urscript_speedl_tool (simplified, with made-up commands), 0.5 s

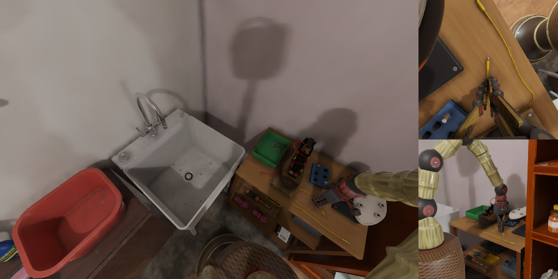R 563 824 193, 0 100 0, -95 0 -32, 2. Base. Head 39 54. Camera 842, 0 81 59, 100 0 0

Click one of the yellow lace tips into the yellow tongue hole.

speedl(in_tool([-0.046, 0.024, -0.011, 0.00, 0.00, -0.16]), a=5)
rq_move(255)
set_base([0.000, 0.000, 0.000])
set_head([0.00, 0.00])
